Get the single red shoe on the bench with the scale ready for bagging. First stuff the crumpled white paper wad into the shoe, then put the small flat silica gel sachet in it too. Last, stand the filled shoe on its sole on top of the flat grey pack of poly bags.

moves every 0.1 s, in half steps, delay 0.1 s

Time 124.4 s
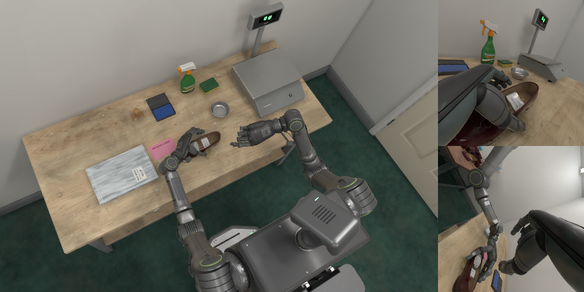C566 R558829397437574522433462436049t517509648i518601649m508552588r488548578l475547571e652856369 L521887417576560525515521403099t518502648i525386649m505385649r485385645l467387627e511858299

Ll500498499
Lt500499500i500502500m500503500r500503500l500502501
Lt500495500i500506500m500506500r500507500l500505502
Lt500492500i500508500m500509500r500509500l500508503
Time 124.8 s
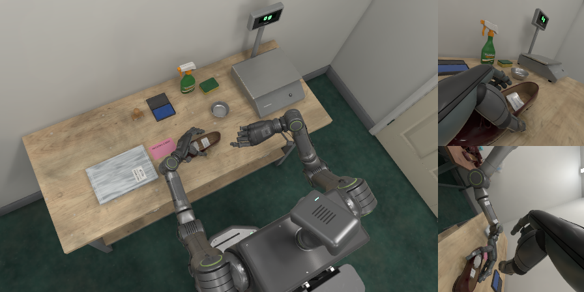C566 R558829397437574522433462436049t517509648i518601649m508552588r488548578l475547571e652856369 L521887417576560525516521403096t518501648i525388649m505388649r485387645l467387627e511858299

Lt500490500i500510500m500510500r500510500l500509502
Lt500490500i500510500m500511500r500510500l500510501
Lt500501500i500510500m500511500r500510500l500510500
Lt500505500i500505500m500510500r500510500l500509500
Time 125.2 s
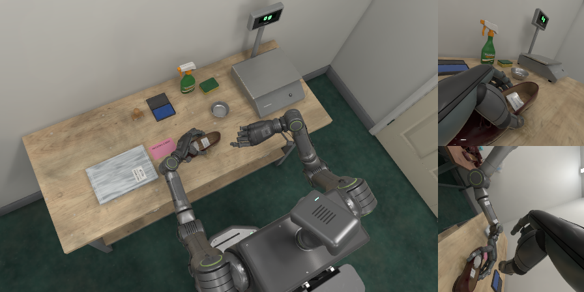C566 R558829397437574522433462436049t517509648i518601649m508552588r488548578l475547571e652856369 L521887417576560525516521403073t518491648i525399649m505401649r486400645l467400630e511858299

Li500499500m500510500r500511500l500509500
Lm500505500r500505500l500505500
Lt500502500m500505500r500505500l500504500
Lt500495500i500504499m500501499r499500500l500499500
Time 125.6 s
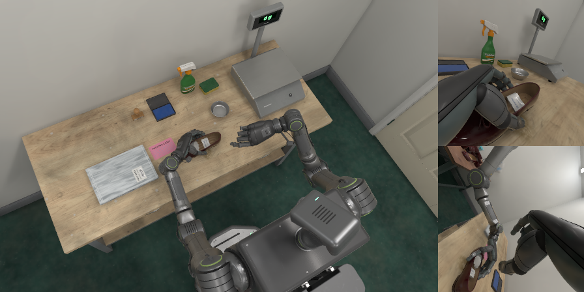C566 R558829397437574522433462436049t517509648i518601649m508552588r488548578l475547571e652856369 L521887417576560525516521403073t518496648i525400650m505411649r486411645l467410630e511858299

Lt500487500i500508500m500503499r500499500l500498500
Lt501480499i500511499m500504498
Lt500484500m500506499
L499490498t500483499i500513499m500511498r500502500l500502500
